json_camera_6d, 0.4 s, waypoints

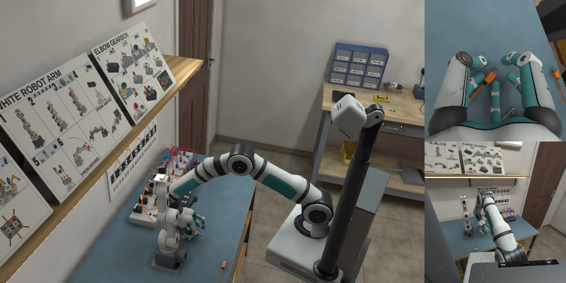R -73 413 1713, 53 67 51, -14 67 -73, 46, tips 0 -30 147, 30 -10 147, 19 25 146, -18 26 147, -30 -9 147. Base. Camera 1289, 5 -85 -53
{"arm": {"position": [-0.073, 0.413, 1.713], "rotation": [0.834, -0.322, -0.448, -0.138, 0.666, -0.734], "gripper": 0.046, "thumb": [0.000, -0.030, 0.147], "index": [0.030, -0.010, 0.147], "middle": [0.019, 0.025, 0.146], "ring": [-0.018, 0.026, 0.147], "little": [-0.030, -0.009, 0.147]}, "base": [0.000, 0.000, 0.000]}

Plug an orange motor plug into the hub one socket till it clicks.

{"arm": {"position": [-0.078, 0.416, 1.715], "rotation": [0.835, -0.320, -0.448, -0.138, 0.666, -0.733], "gripper": 0.018, "thumb": [0.000, -0.017, 0.147], "index": [0.014, -0.005, 0.147], "middle": [0.009, 0.013, 0.147], "ring": [-0.012, 0.016, 0.147], "little": [-0.017, -0.006, 0.147]}, "base": [0.000, 0.001, 0.000]}
